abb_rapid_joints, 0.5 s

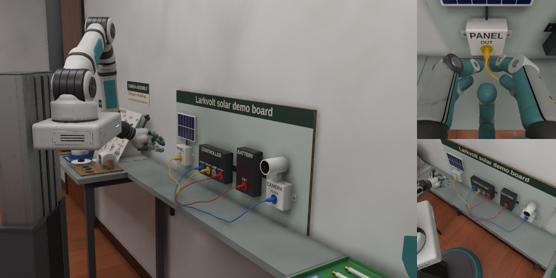R joints -88 50 117 62 -55 132, 264 544 169, 74 47 -47, 0 -70 -71, 30, tips 0 -20 146, 19 -6 147, 17 23 147, 13 -17 93, -27 -9 146. Torso joints 871. Base. Camera 492 -1299 567, 0 98 -19, 100 0 1
MoveAbsJ [-87.6,50.1,117.3,61.5,-55.4,131.7], vmax, fine, tool0;
g_MoveTo 30.5;
Set_thumb [0.0,-20.1,146.5];
Set_index [19.4,-6.3,146.6];
Set_middle [17.3,22.9,146.5];
Set_ring [12.6,-16.7,93.4];
Set_little [-27.3,-9.3,146.2];
Set_torso [871.0];
Set_base [0.0,0.0,0.0];

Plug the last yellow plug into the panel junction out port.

MoveAbsJ [-88.6,48.4,118.7,63.0,-55.5,131.1], vmax, fine, tool0;
g_MoveTo 30.2;
Set_thumb [0.0,-20.0,146.4];
Set_index [19.4,-6.5,146.6];
Set_middle [17.8,22.8,145.7];
Set_ring [12.6,-16.6,93.3];
Set_little [-27.2,-9.1,146.2];
Set_base [-0.1,-0.1,0.0];
